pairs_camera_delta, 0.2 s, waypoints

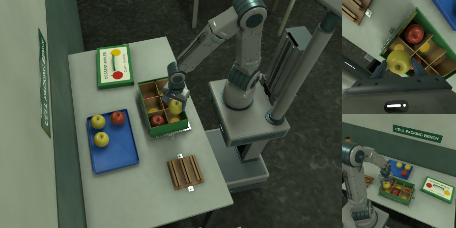R 22 -41 1295, 0 56 83, -88 -39 26, 69. Base. Camera 1205, 0 -55 -83

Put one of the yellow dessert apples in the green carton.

position x=-1 y=+9 z=+13 rotation rx=+0.0 ry=+0.0 rz=-0.1 grip=-7 | base forward=+0 left=+0 turn_left=+0.0
